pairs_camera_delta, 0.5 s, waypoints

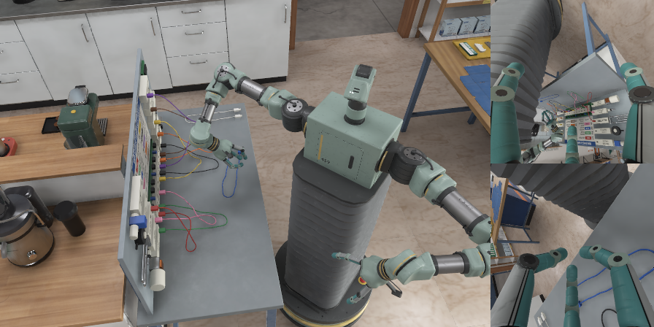R -16 -18 1793, 73 39 56, -67 55 49, 24, tips 0 -17 147, 19 10 146, -19 10 147. L 343 353 1288, -38 32 87, -21 88 -42, 142, tips 0 82 147, 71 -41 147, -71 -41 147. Base. Camera 1491, -4 -67 -74

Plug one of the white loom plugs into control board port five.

R: position x=+1 y=+0 z=-2 rotation rx=+0.1 ry=+0.0 rz=+0.0 grip=+1 index index_x=+0 index_y=+0 index_z=+0 middle middle_x=+1 middle_y=+0 middle_z=-1 | L: position x=+1 y=+1 z=-1 rotation rx=+0.2 ry=+0.0 rz=+0.0 | base forward=-28 left=-27 turn_left=+0.0
